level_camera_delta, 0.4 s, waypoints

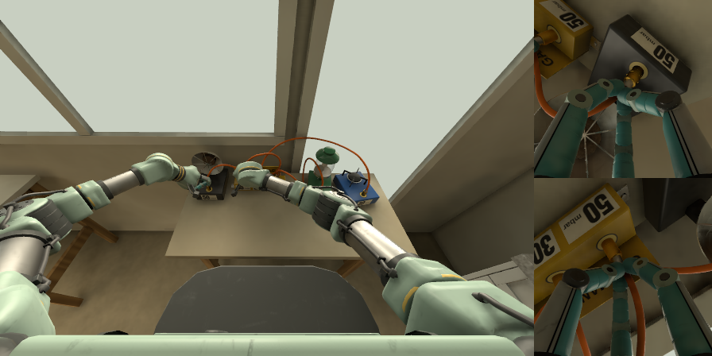R -111 602 562, -24 70 67, -46 -69 56, 2, tips 0 -6 145, 9 3 149, -10 2 149. L -271 601 507, 31 84 44, -39 53 -75, 0, tips 0 1 142, 10 -1 148, -9 -3 147. Base. Head 0 48. Camera 1524, 0 75 67, 100 0 0

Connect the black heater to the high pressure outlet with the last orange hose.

R500501500500500500548t500470501i522516498m479516498 L500500500500500500545t500532505i522484499m478486500 B500500500
